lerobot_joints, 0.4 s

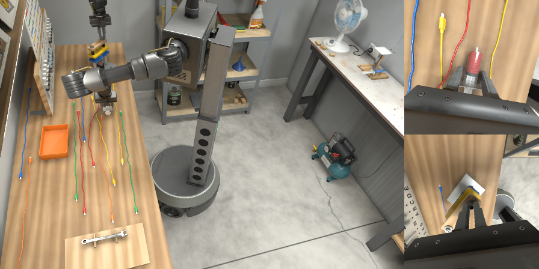R joints 112 14 -131 79 -58 27 -158, 616 -199 1069, 1 0 -100, -73 -68 -1, 12. L joints 79 34 -118 113 -40 -24 -86, 444 156 868, 16 -30 -94, -89 -46 0, 40. Torso joints 838. Base. Camera -222 1304 2050, 7 -68 -73, -97 -22 12
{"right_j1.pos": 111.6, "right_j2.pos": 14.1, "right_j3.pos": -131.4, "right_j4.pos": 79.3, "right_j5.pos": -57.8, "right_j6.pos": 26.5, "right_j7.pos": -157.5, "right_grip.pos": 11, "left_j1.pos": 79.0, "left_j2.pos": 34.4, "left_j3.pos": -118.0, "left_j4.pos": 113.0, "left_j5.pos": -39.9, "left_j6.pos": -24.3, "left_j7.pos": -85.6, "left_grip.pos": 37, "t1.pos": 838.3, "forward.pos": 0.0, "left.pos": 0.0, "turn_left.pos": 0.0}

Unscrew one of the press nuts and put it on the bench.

{"right_j1.pos": 112.3, "right_j2.pos": 14.0, "right_j3.pos": -131.5, "right_j4.pos": 79.5, "right_j5.pos": -58.0, "right_j6.pos": 27.2, "right_j7.pos": -158.8, "right_grip.pos": 6, "left_j1.pos": 79.4, "left_j2.pos": 34.6, "left_j3.pos": -118.0, "left_j4.pos": 113.5, "left_j5.pos": -40.2, "left_j6.pos": -24.3, "left_j7.pos": -85.3, "left_grip.pos": 37, "t1.pos": 838.5, "forward.pos": 0.1, "left.pos": 0.0, "turn_left.pos": 0.0}
